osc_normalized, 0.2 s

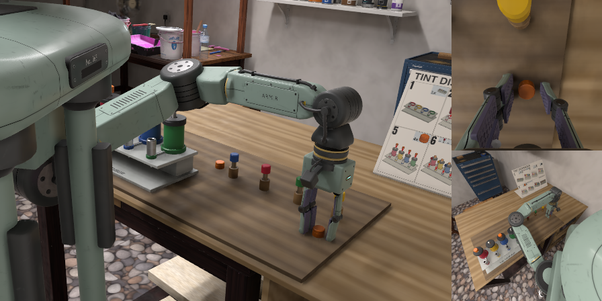R 297 -532 29, 0 0 -100, -57 -82 0, 40. Base. Camera -534 -393 498, 93 6 -36, 9 -99 6

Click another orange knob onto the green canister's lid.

[0.000, 0.000, 0.000, 0.000, 0.000, 0.000, 0.78, 0.000, 0.000, 0.000]
